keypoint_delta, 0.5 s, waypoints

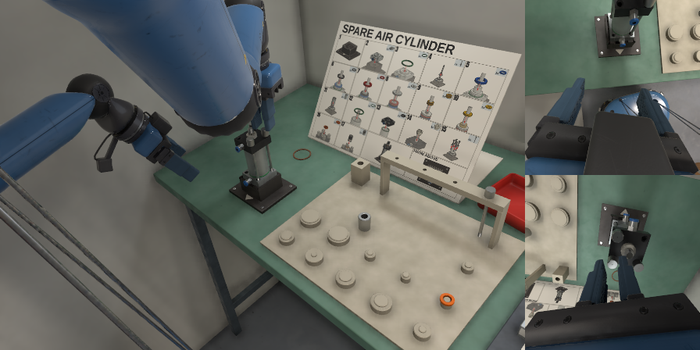R -68 445 742, 0 100 0, -88 0 47, 21. L -237 476 679, 45 86 22, 45 0 -89, 80. Base. Camera 1431, -10 61 78, 99 15 0

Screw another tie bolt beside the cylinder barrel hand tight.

R501500500494501545502500456 L500500500 B500500500
